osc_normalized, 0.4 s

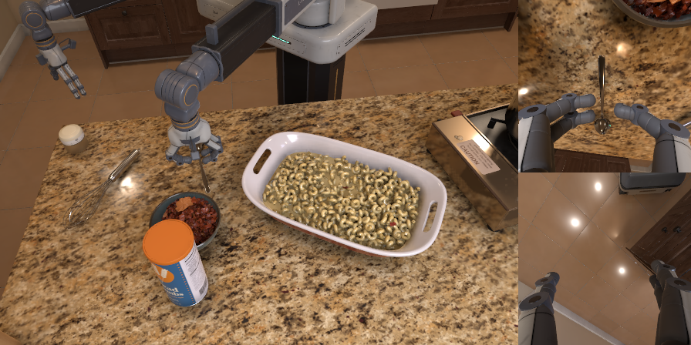R 645 -387 895, 0 0 -100, 0 100 0, 126, tips 0 -75 146, 12 74 147, -12 74 147. L 655 271 973, -9 -11 -99, 81 -59 -1, 22, tips 0 20 129, 12 -19 130, -12 -19 130. Camera 1046 868 1712, -46 -46 -76, -65 75 -6

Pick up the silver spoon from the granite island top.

[0.000, 0.000, 0.000, 0.000, 0.000, 0.000, -1.00, 0.000, 0.000, 0.000, 0.000, 0.000, 0.000, 0.000, 0.000, 0.000, 0.017, -0.014, -0.018, -0.002, 0.002, 0.004, 0.64, 0.000, 0.000, 0.000, 0.000, 0.000, 0.000, 0.000, 0.000, 0.000]
